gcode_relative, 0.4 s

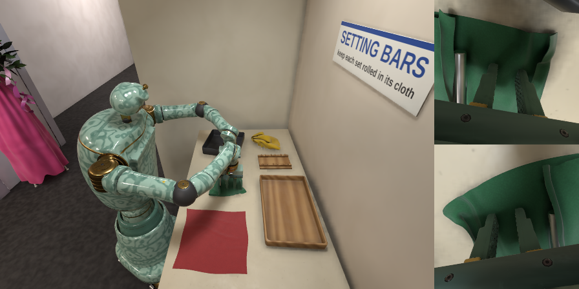R 567 -67 16, -1 0 -100, -100 2 1, 24. L 561 80 15, -2 0 -100, 100 -1 -2, 24. Base. Camera 577 -815 786, -7 82 -57, 100 5 -5

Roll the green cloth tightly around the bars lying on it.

T1 G91 G1 X11.4 Y2.5 Z-1.3
T2 G91 G1 X14.1 Y-4.3 Z-1.7
